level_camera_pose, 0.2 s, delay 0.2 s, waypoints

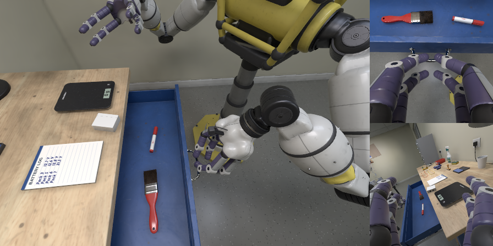R -294 331 718, -15 9 -99, -93 33 17, 202, tips 29 -117 235, 29 116 235, -29 116 235, -29 -116 235. L 94 617 281, -47 88 -5, -11 0 99, 14, tips 30 20 234, 29 -20 234, -29 -20 234, -29 20 234. Camera 692, 2 80 60, 100 -3 0
R426583429485509401407533517202t500500500i500500500m500500500r500500500 L523654320453588495489500599014t500500500i500500500m500500500r500500500

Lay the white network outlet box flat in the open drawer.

R426583430485509401407533517202 L524645324452588495488500599054t500526501i500475501m500475501r500525501
